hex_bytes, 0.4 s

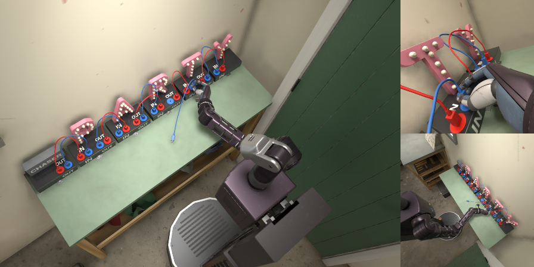R 125 1369 873, -65 38 65, 70 -3 72, 7, tips 17 30 104, 23 49 107, 7 51 106, -9 36 47, -18 35 43. Base. Camera 2285, 10 90 42, 99 -11 0

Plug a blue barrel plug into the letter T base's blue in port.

8217F17FF813802742FFF800800800800800800800800800800800800800800800800800800
